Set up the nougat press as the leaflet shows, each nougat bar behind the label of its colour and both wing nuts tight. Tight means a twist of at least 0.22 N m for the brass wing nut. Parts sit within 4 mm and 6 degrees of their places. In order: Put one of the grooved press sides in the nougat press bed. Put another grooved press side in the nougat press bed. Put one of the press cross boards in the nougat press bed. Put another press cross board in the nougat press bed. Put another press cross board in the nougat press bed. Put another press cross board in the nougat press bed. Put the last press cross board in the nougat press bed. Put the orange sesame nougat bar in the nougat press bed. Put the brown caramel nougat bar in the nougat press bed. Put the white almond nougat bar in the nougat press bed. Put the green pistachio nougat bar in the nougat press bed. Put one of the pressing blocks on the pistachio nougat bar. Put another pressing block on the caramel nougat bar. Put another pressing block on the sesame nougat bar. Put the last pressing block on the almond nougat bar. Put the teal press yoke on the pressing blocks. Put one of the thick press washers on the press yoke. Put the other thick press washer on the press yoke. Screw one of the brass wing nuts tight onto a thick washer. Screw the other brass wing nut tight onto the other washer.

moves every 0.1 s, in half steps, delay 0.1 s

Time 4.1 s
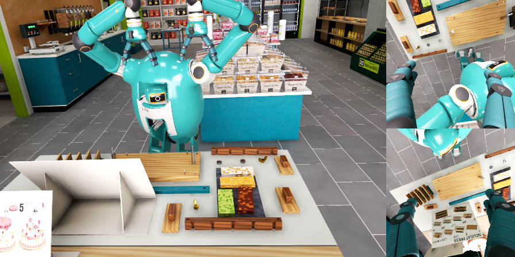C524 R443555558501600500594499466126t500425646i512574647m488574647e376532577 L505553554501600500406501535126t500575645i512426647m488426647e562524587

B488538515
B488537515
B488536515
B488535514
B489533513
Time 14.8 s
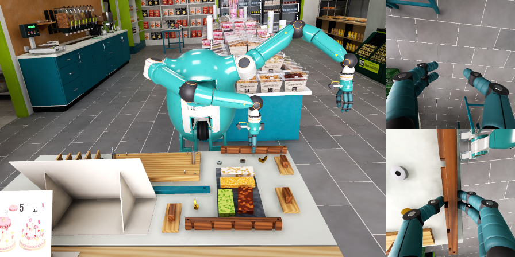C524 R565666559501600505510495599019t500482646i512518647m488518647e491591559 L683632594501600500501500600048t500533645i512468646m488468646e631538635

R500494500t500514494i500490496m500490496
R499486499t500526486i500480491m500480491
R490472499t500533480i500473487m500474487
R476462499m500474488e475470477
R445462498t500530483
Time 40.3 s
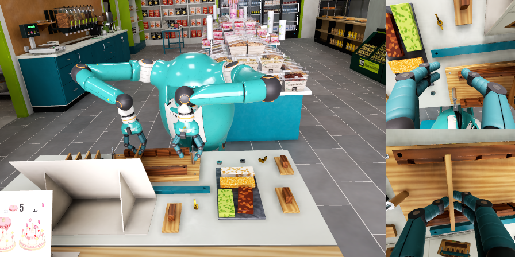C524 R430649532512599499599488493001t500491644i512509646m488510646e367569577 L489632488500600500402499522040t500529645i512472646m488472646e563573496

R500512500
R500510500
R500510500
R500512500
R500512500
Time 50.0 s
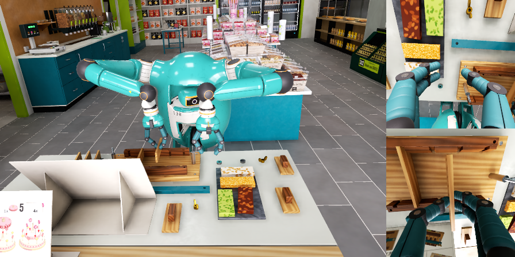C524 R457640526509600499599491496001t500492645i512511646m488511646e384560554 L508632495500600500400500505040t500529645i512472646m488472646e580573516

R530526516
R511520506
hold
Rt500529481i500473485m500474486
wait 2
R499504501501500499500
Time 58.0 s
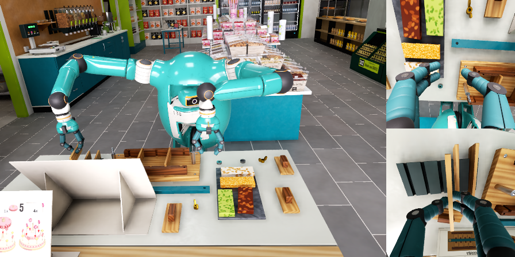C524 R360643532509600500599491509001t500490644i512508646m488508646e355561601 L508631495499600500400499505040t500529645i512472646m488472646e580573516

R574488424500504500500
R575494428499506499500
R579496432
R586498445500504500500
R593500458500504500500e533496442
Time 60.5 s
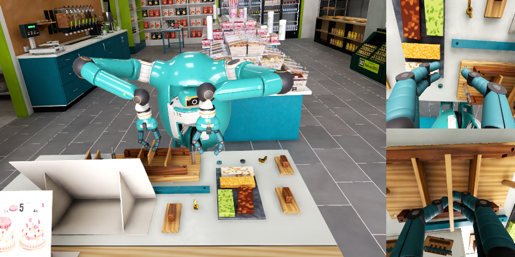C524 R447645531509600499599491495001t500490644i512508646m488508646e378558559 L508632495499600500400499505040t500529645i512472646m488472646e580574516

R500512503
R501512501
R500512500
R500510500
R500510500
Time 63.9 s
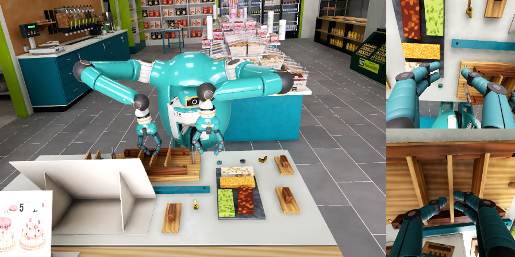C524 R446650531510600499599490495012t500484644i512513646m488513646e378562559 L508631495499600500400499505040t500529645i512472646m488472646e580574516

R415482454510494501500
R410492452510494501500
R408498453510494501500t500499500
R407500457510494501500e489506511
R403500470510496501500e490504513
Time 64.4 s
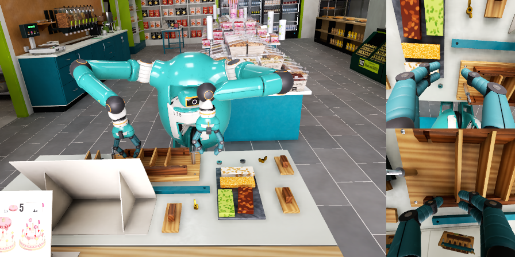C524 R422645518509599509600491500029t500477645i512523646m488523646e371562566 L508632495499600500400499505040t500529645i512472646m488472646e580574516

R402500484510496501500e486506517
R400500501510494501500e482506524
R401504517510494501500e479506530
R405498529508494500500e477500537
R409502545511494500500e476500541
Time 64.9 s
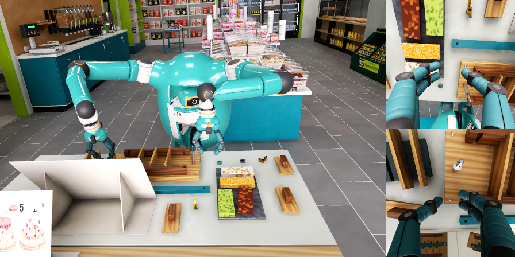C524 R395645517508598519600491504029t500476645i512523646m488523646e367563572 L508631495499600500400499505040t500529645i512472646m488472646e580574516

R412504553511494500500e476500544
R416504555510496501500
R422506555510496501500
R431516549508494500500
R452526534506496500500
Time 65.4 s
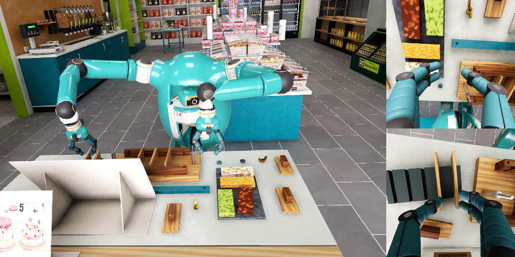C524 R371647532507596529599491508029t500476645i512523646m488523646e360563583 L508631495499600500400499505040t500529645i512472646m488472646e580573516

R476528515504498501500
R491520506
hold
hold
hold
R501510496t500504500i500496500m500496500
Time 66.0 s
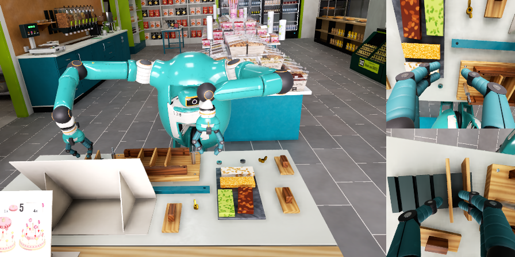C524 R366651535506595531599491509029t500476645i512523646m488523646e359566585 L508632495499600500400499505040t500529645i512472646m488472646e580573516

R501524493
R503532494t500504500i500496500m500496500
R501534499t500504500i500496500m500496500e504508487
R500528500t500504500i500496500m500496500
R500520497t500504500i500496500m500496500
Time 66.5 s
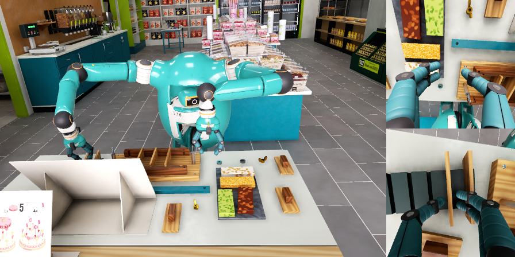C524 R367658534506595531599491509020t500481645i512518646m488518646e360568583 L508632495500600500400499505040t500529645i512472646m488472646e580574516

R500512500t500504500i500496500m500496500
Rt500504500i500496500m500496500
Rt500504500i500496500m500496500
Rt500504500i500495500m500496500
Rt500504500i500495500m500496500
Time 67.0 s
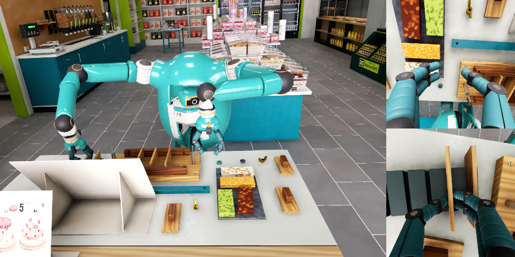C524 R367661534506595531599491509008t500487645i512512646m488512646e360570582 L508631495499600500400499505040t500529645i512472646m488472646e580573516

Rt500499500i500499500m500495500
Rt500506497i500495498m500495498
R500500500t500519490i500486493m500487493
R500494500t500530481i500478488m500479488
R500486500t500531480i500476487m500477487
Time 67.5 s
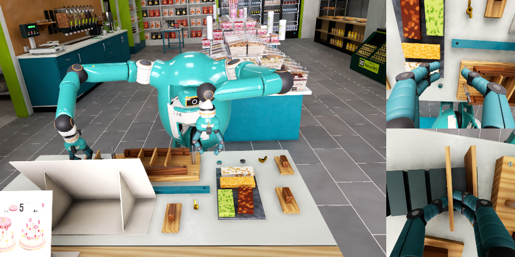C524 R367661534506595531599491509004t500488645i512510646m488509647e360570582 L508632495499600500400499505040t500529645i512472646m488472646e580574516

R501468499499502501500
R506450492i500476487
R518440468500504500500
R537440446501506499500
R560440446500506500500
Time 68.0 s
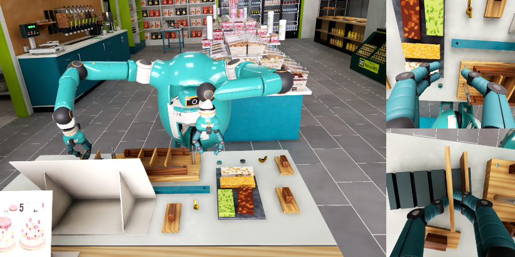C524 R368650531506595530599492507001t500491644i512509646m488509646e360566582 L508631495499600500400499505040t500529645i512472646m488472646e580573516

R575442462500506500500e521474470
R585442483500508500500e517468480
R589442499500508500500
R588446509500506500500
R590450512500506500500
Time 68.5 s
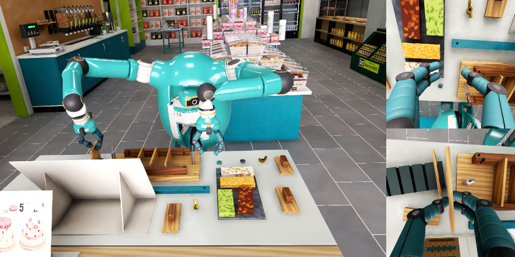C524 R389634523508595530600492501001t500491644i512509646m488509646e365559575 L508632495500600501400500505040t500529645i512472646m488472646e580574516

R592478516501508499500
R586512516501508499500e516494479
R564550510501506499500e513510476
R535576504499506499500e507528476
R514576503e503532483
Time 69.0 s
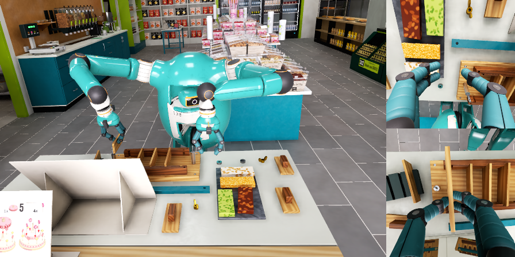C524 R412632527509595529600492494001t500491644i512509646m488509646e369557571 L508631495499600500400499505040t500529645i512472646m488472646e580573516

R504552501500502500500
R500524500500502500500
hold
R500500500499500499500
hold
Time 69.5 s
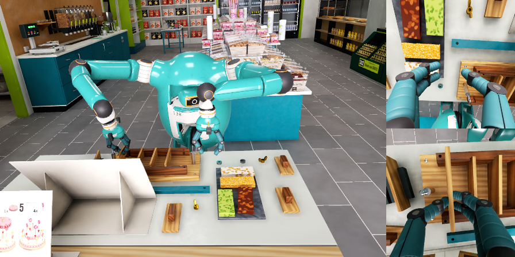C524 R414645527510595529599492492001t500491644i512509646m488509646e369562568 L508632495500600500400500505040t500529645i512472646m488472646e580573516

hold
R500504500503500500500
R500510500506500500500
R500512500507498501500
R500512500
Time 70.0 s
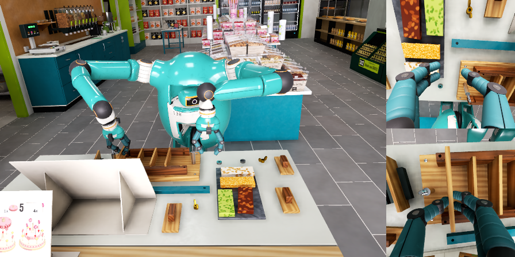C524 R414646527511595531599491492001t500491644i512509646m488509646e370563568 L508631495499600500400499505040t500529645i512472646m488472646e580573516

R500512500
R499510501
R499510501
R500512500t500529482i500475486m500476487
R499512499
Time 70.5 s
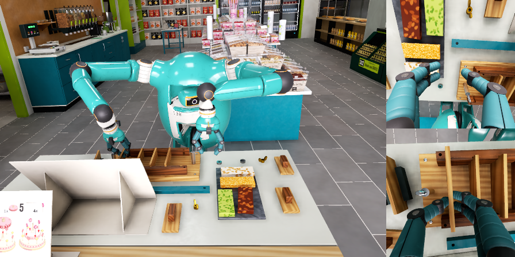C524 R414649528510594533599492492001t500491644i512509646m488509646e370565566 L508631495499600500400499505040t500529645i512472646m488472646e580573516

R499512499
R500510500
R500510500
R500512500
R500512500
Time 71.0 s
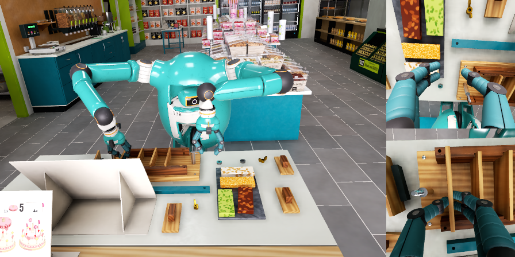C524 R414652527510594533599492492001t500491644i512509646m488509646e371566566 L508631495499600500400499505040t500529645i512472646m488472646e580573516

R500510500
R500510500
R500512500
R500512500
R500510500
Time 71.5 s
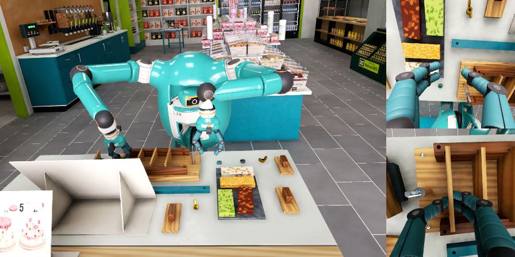C524 R414655527510594533599492492001t500491644i512509646m488509646e371568565 L508631495499600500400499505040t500529645i512472646m488472646e580573516

hold
hold
Rt500527483i500476487m500477487
Rt500514493i500488495m500489495
Rt500499500i500500501m500500501
R497498500t500498500i500502500m500501500
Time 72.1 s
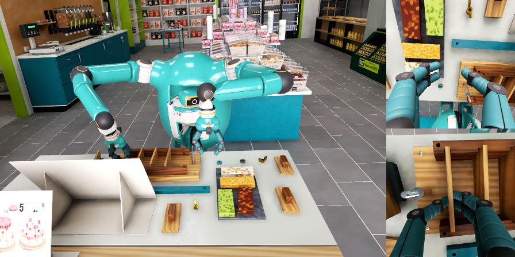C524 R414656527510594532599492492002t500490644i512509646m488509646e371569565 L508632495499600500400499505040t500529645i512472646m488472646e580573516

R497494500t500498500i500503500m500503500
R500474500t500497499i500503499m500503499
R496452499t500491500i500509500m500510500e497470508
R472442489499496499500t500491501i500510500m500510500e494468514
R443446480499492499500t500493501e490474521
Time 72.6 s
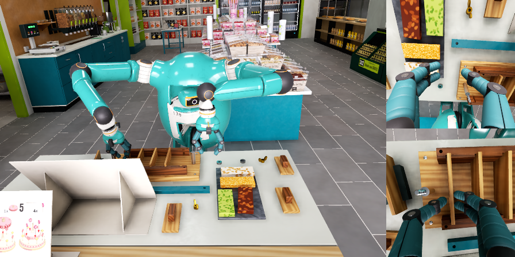C524 R412649527510594532599492493017t500482644i512516646m488517646e370566566 L508632495499600500400499505040t500529645i512472646m488472646e580574516

R418466477499490499500t500496501
R404490486499490499500
R404500514499490501500
R411502541499490501500
R425512558497490500500
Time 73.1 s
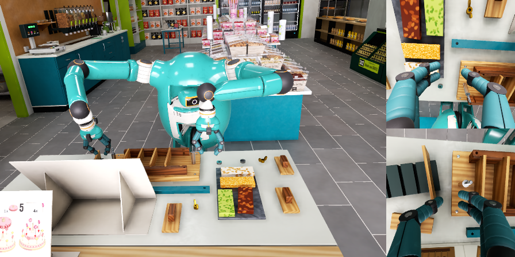C524 R389643526508595531600491502028t500477645i512522646m488522646e365563574 L508632495499600500400499505040t500529645i512472646m488472646e580574516

R442524561497492500500e473496558
R465536541500494500500
R486538514500496500500
R497526503
hold
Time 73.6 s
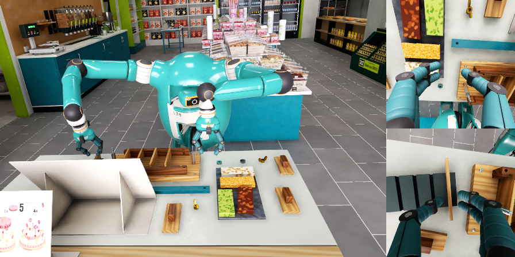C524 R378650536506595530599491508028t500477645i512522646m488522646e360564585 L508632495499600500400499505040t500529645i512472646m488472646e580574516

hold
hold
Lt500501501i500499501
Lt500512502i500488502m500489502
Lt500537501i500463501m500464501
Lt500557490i500447493m500446493
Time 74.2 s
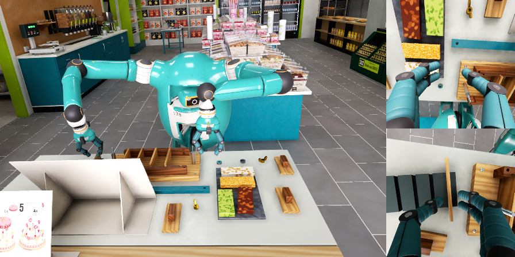C524 R378651536506595530599491508028t500477645i512522646m488522646e360564585 L508631495499600500400499505046t500532646i512469647m488470647e580574516

Lt500557480i500441480m500442482
Lt500537481i500459480m500459481
Lt500518487m500478486
Lt500505495
Lt500503496
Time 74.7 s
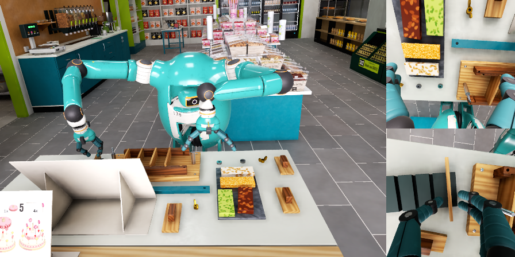C524 R378651536506595530599491508028t500477645i512522646m488522646e360564584 L508631495499600500400499505126t500600629i512400630m488401631e580574516

Lt500501498
R500502500t500504500i500497500m500497500 L503502500t500497503i500505503m500505503
R501512499t500505500i500496500 L517512497t500488510i500513509m500513509
R500524497t500505500m500496501 L535524496t500488510i500513508m500513508
R500532497t500505500i500496500m500496500 L554540495t500497502i500503502m500503502
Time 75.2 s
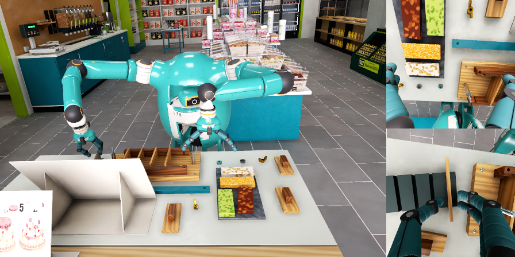C524 R378652536506595530599491508025t500479645i512521646m488521646e360565584 L509632495499600500400499505126t500600628i512402631m488401631e582574516

R499534499t500505500i500496500m500496500 L568548495t500485508i500513506m500513506
R500530500t500505500i500496500m500495500 L574554495t500496503i500505503m500505503
R500522500t500505500i500496500m500496500 L575558493t500488507i500512506m500512506
Rt500505500i500496500m500495500 L568558495t500480508i500517507m500517507
Rt500505500i500496500m500495500 L559556495t500504498i500495498m500495498
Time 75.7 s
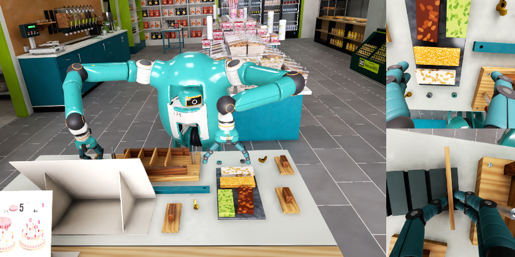C524 R378660535506595530599491508010t500487645i512515646m488514646e360569582 L527646494499600500400499505126t500584639i512418641m488417640e595578524

R500500500t500505500i500496500m500495500 L538548496i500489495m500490495
Rt500501499i500499500m500499499 L518538499
R500502500500498500500t500513493i500491496m500490495 L504520499
R500500500t500525485i500481491m500481490 Lt500502499
R500494500t500532479i500475487m500475487 L500500500
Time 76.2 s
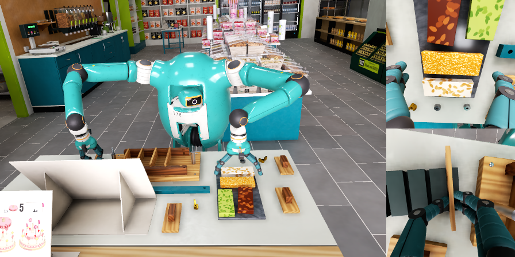C524 R378661535506595530599491509004t500490645i512512646m488511646e360569582 L536657493499600500400499504126t500588638i512413639m488413638e600582528

R500484500
R500468500t500530480m500475487
R501448501500502500500e499470513
R506424503t500529480
R511408509500504500500
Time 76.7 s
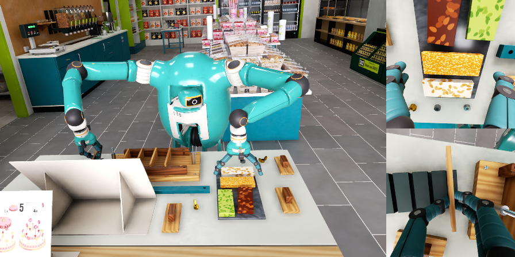C524 R378654535506595530599491509001t500492644i512511646m488511646e360565584 L536657493499600500400499504126t500589637i512413638m488413638e600582528

R523406520
R535414533500504500500
R555440547
R572468558503504500500e497478531
R583492550503504500500
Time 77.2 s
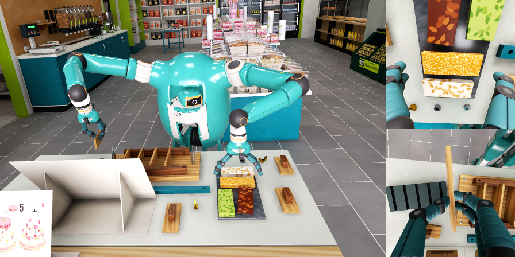C524 R386631543507596529599491506001t500493644i512511646m488511646e358556594 L536657493499600500400499504126t500589637i512413638m488413638e600582528

R593504534501504499500
R602510514500504497500
R605512498500504500500
R603512482500504500500e533496419
R602512472500504497500e541496414
